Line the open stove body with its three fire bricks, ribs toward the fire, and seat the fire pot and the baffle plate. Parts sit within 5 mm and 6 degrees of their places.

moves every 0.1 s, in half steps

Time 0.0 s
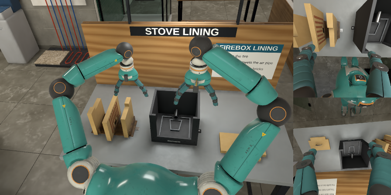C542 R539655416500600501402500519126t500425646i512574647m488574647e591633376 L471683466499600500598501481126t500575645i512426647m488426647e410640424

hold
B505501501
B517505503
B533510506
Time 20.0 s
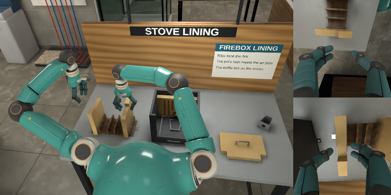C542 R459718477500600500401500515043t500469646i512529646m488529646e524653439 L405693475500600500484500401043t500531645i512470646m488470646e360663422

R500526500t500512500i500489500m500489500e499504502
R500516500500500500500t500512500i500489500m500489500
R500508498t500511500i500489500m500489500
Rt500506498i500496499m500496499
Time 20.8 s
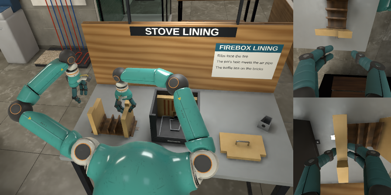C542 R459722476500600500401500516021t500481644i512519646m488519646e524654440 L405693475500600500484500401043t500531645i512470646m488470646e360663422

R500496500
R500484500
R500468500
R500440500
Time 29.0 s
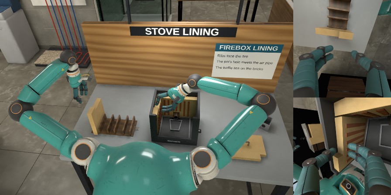C542 R506710470432572512571569489029t500477645i512523646m488523646e605664415 L406694475500600499496499400043t500531645i512470646m488470646e361663422

R512456499498500482500e483462496 L513526511500442500500
R525446500496500476500t500494500i500505500m500505500e480458495 L516530515500434500500
R548450501496500476500t500486500i500513500m500514500e492466483 L516530515500430498500
R570464501497500478500t500481500i500518500m500518500 L515528513500430498500
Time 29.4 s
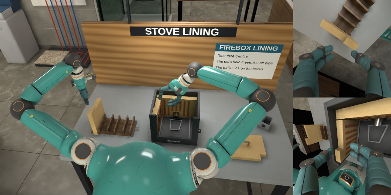C542 R514700470444582510582557487045t500468645i512530647m488531646e602657414 L409700478500600499543499410043t500531645i512470646m488470646e362663424

R587472501497500478500 L515526513500432500500
R593476500495500481500t500492500 L515526513500432500500
R597478501495500481500i500504500 L513524511500430500500e508492506
R597482503497498480500 L513522509500432500500
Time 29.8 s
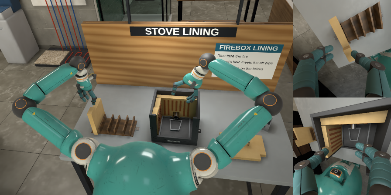C542 R535695470457590508589544486067t500457645i512541646m488541646e605656408 L412706481500600499582500443043t500531645i512470646m488470646e363662426

R597484503497498478500e509496479 L513520509500434500500
R597484503497500478500e506492482 L511520510500436500500
R596488503496500476500e503494487 L508514508500450500500
R596494503496500474500e502498493 L505510503500468500500
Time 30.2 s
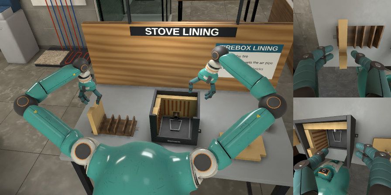C542 R557692471472596505595528485067t500457645i512542646m488541646e607655404 L414710482500600499598500480043t500531645i512470646m488470646e364661428

R596498505495500472500e500498498 L502504501500484500500
R596498507495500472500e498494499
R596502505495500472500
R596500505496500474500
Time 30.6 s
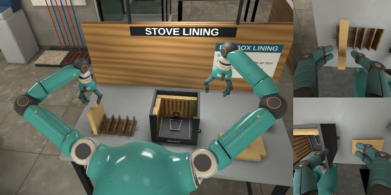C542 R578692472492600502598508485067t500457645i512542646m488541646e607655403 L414710483500600499599500485043t500531645i512470646m488470646e364661428

R597500503495500481500
R593498502497502488500
R570498501
R545498499
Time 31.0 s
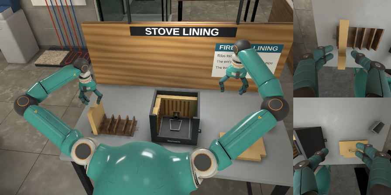C542 R596692472499600500599501484067t500457645i512542646m488541646e609657402 L415710482500600499599500484043t500531645i512470646m488470646e364661428

R520498499
R506500501
hold
hold
L500508500
